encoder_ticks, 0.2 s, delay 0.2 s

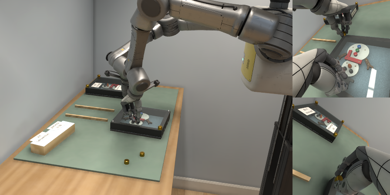R joints 78 37 -100 70 -104 91 -30, 626 -247 71, 0 0 -100, -14 -99 0, 10, tips 16 36 134, 26 61 135, 7 62 135, -11 46 60. L joints 107 14 -135 88 -135 3 -74, 544 -50 69, -24 -4 -97, -71 69 15, 4, tips 17 -40 135, 26 -61 135, 7 -59 134, -11 -43 71. Torso joints 803. Base. Camera 353 1172 635, 12 -93 -35, -99 -15 6
2939,2475,905,2843,866,3081,1709,10,16,36,134,26,61,135,7,62,135,-11,46,60,3260,2205,513,3049,516,2079,1203,4,17,-40,135,26,-61,135,7,-59,134,-11,-43,71,803,0,0,2048

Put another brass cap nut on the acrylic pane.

2866,2416,1011,2554,1087,3209,2010,0,14,55,127,24,52,132,6,53,130,-11,46,60,3255,2203,512,3045,516,2076,1203,10,17,-40,135,26,-62,135,7,-71,140,-11,-43,72,803,0,0,2048
